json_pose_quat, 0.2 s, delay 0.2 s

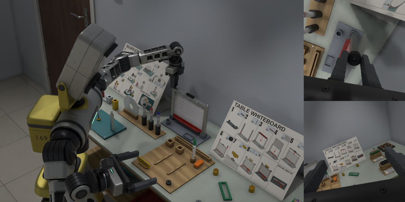R 345 -298 480, 81 58 -7, 57 -82 -10, 110. L 374 631 226, 0 0 -100, 48 88 0, 25. Base. Camera 468 -1180 1310, -10 83 -55, 99 13 2
{"right": {"position": [0.345, -0.298, 0.480], "rotation": [0.238, -0.707, -0.189, -0.639], "gripper": 0.110}, "left": {"position": [0.374, 0.631, 0.226], "rotation": [0.002, 0.249, 0.968, 0.002], "gripper": 0.025}, "base": [0.000, 0.000, 0.000]}

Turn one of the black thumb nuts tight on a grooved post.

{"left": {"rotation": [0.003, 0.635, 0.772, 0.002], "gripper": 0.020}}
